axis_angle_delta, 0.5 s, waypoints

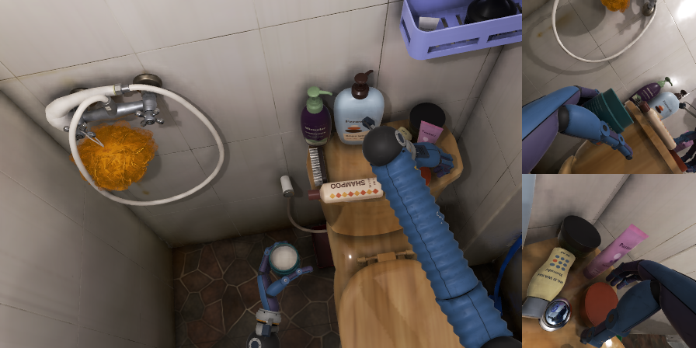R 870 -110 774, 0 -1 -100, 10 -99 1, 98, tips 15 -15 141, 23 98 142, 6 98 143, -11 99 138. L 728 215 676, 51 -83 23, -85 -53 1, 72, tips 14 2 144, 23 -88 142, 6 -82 142, -11 -85 137. Camera 397 180 1859, 45 7 -89, -12 -98 -14

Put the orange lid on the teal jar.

right position: 0.0 0.0 -0.9; rotation: 0.96 -0.28 0.04 0.3; thumb: 0.0 0.1 0.0; index: 0.0 -0.1 0.0; middle: 0.0 0.0 0.0; ring: 0.0 -0.1 0.0
left position: 0.0 0.0 0.0; rotation: 0.98 -0.18 -0.07 0.1; gripper: 5.7; thumb: 0.3 -2.6 0.3; index: -0.1 2.1 -0.2; middle: 0.0 1.2 -0.3; ring: 0.0 0.6 -0.1
